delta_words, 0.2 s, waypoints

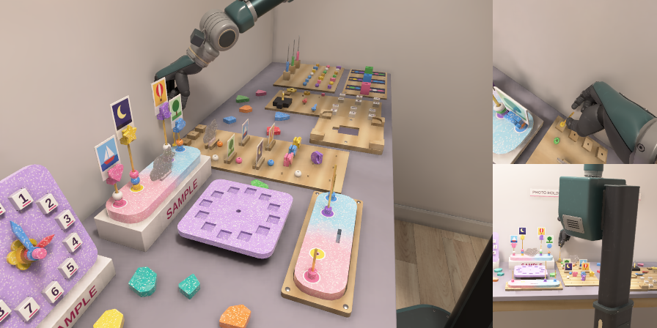R -182 311 759, -8 97 -25, -98 -4 18, 10, tips 15 29 124, 15 65 126, 6 44 74, -10 40 66, -21 39 60. Base. Camera 1255, 0 52 86, 100 -1 0

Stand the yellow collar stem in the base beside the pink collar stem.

R right 1 down 24 near 1 tipright 1 open 1t500500500i500500500m500500500r500500500l500500499 B500500500
